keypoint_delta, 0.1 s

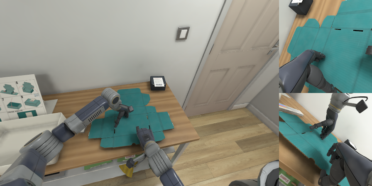R 4 626 284, -10 95 30, -30 -31 90, 29, tips 16 17 107, 16 77 108, 6 44 74, -10 40 66, -22 39 59. L -111 618 398, -19 93 -31, -44 -36 -82, 96, tips 15 12 123, 21 -106 124, 3 -108 125, -13 -107 122, -28 -104 102. Base. Camera 657, 0 69 72, 100 0 0

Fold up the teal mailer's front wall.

R498499503498497505501500497t501503498i500500500m500500500l500500500 L489512480513521519518495526t500500500m503500501 B500500500
